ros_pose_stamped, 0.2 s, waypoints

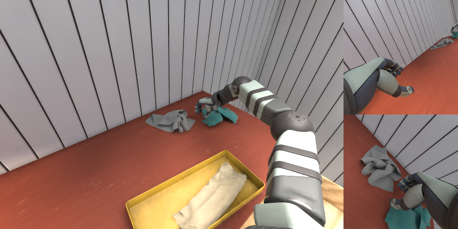R 547 -572 924, 10 9 -99, 99 -1 10, 36, tips 12 15 104, 17 64 105, 3 64 105, -11 64 102. L 451 238 1003, 17 -59 -79, -84 32 -43, 47, tips 12 -9 105, 18 -69 105, 3 -69 105, -11 -69 102. Base. Head -38 36. Camera 122 -55 1401, 64 -50 -59, -62 -79 0
right_pose: {position: {x: 0.5466, y: -0.5719, z: 0.9242}, orientation: {x: 0.707, y: 0.704, z: 0.068, w: 0.006}}
right_gripper: {position: 0.0357}
right_thumb: {thumb_x: 0.0125, thumb_y: 0.0154, thumb_z: 0.1044}
right_index: {index_x: 0.0175, index_y: 0.0638, index_z: 0.1050}
right_middle: {middle_x: 0.0034, middle_y: 0.0636, middle_z: 0.1051}
right_ring: {ring_x: -0.0106, ring_y: 0.0641, ring_z: 0.1019}
left_pose: {position: {x: 0.4505, y: 0.2379, z: 1.0032}, orientation: {x: 0.488, y: -0.809, z: 0.316, w: 0.086}}
left_gripper: {position: 0.0468}
left_thumb: {thumb_x: 0.0123, thumb_y: -0.0094, thumb_z: 0.1045}
left_index: {index_x: 0.0177, index_y: -0.0690, index_z: 0.1050}
left_middle: {middle_x: 0.0032, middle_y: -0.0686, middle_z: 0.1051}
left_ring: {ring_x: -0.0109, ring_y: -0.0692, ring_z: 0.1019}
base: {forward: 0.0000, left: 0.0000, turn_left: 0.000}
head: {pan: -0.664, tilt: 0.628}

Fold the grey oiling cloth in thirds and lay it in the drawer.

right_pose: {position: {x: 0.5591, y: -0.5694, z: 0.9142}, orientation: {x: 0.695, y: 0.717, z: 0.055, w: -0.001}}
right_gripper: {position: 0.0285}
right_thumb: {thumb_x: 0.0130, thumb_y: 0.0239, thumb_z: 0.1029}
right_index: {index_x: 0.0175, index_y: 0.0597, index_z: 0.1045}
right_middle: {middle_x: 0.0034, middle_y: 0.0615, middle_z: 0.1046}
right_ring: {ring_x: -0.0106, ring_y: 0.0626, ring_z: 0.1019}
left_pose: {position: {x: 0.4502, y: 0.2381, z: 1.0032}, orientation: {x: 0.488, y: -0.809, z: 0.316, w: 0.086}}
left_gripper: {position: 0.0472}
left_thumb: {thumb_x: 0.0123, thumb_y: -0.0095, thumb_z: 0.1046}
left_middle: {middle_x: 0.0032, middle_y: -0.0691, middle_z: 0.1048}
left_ring: {ring_x: -0.0108, ring_y: -0.0693, ring_z: 0.1019}
